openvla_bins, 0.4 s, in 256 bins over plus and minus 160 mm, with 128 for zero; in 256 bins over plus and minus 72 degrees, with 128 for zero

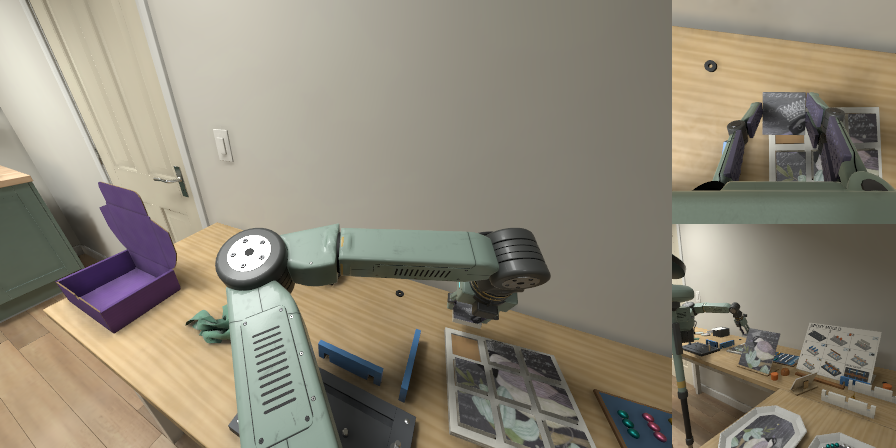R 295 186 544, 19 55 81, 94 15 -32, 55. Base. Camera 527, 0 -88 -47

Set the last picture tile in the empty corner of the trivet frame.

131 163 123 124 125 130 98 128 128 128
